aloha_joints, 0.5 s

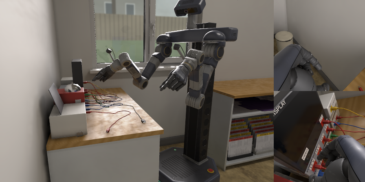R joints 7 44 -28 86 -32 -101 132, 634 -253 967, 81 -8 -57, -22 -96 -18, 21, tips 15 22 125, 15 72 125, 6 43 74, -10 40 66, -21 39 59. L joints -1 27 20 122 4 -91 47, 526 266 995, 56 -47 -68, -65 -76 -1, 18, tips 15 -24 124, 15 -71 125, 6 -43 74, -10 -40 66, -21 -39 60. Torso joints 521. Base. Camera 1094 873 1175, -56 -80 -23, -82 58 0
[-0.016, 0.472, 0.348, 2.123, 0.078, -1.595, 0.817, 0.19, 0.015, -0.024, 0.124, 0.015, -0.071, 0.125, 0.006, -0.043, 0.074, -0.010, -0.040, 0.066, -0.021, -0.039, 0.060, 0.117, 0.766, -0.495, 1.497, -0.563, -1.758, 2.305, 0.21, 0.015, 0.022, 0.125, 0.015, 0.072, 0.125, 0.006, 0.043, 0.074, -0.010, 0.040, 0.066, -0.021, 0.039, 0.059, 0.521, 0.000, 0.000, 0.000]

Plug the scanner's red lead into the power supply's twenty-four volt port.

[-0.015, 0.473, 0.348, 2.123, 0.079, -1.596, 0.816, 0.19, 0.015, -0.024, 0.124, 0.015, -0.071, 0.125, 0.006, -0.044, 0.074, -0.010, -0.040, 0.065, -0.021, -0.039, 0.060, -0.001, 0.825, -0.592, 1.478, -0.395, -1.623, 2.119, 0.21, 0.015, 0.023, 0.125, 0.015, 0.072, 0.125, 0.006, 0.043, 0.074, -0.010, 0.040, 0.066, -0.021, 0.039, 0.060, 0.521, 0.000, 0.000, 0.000]
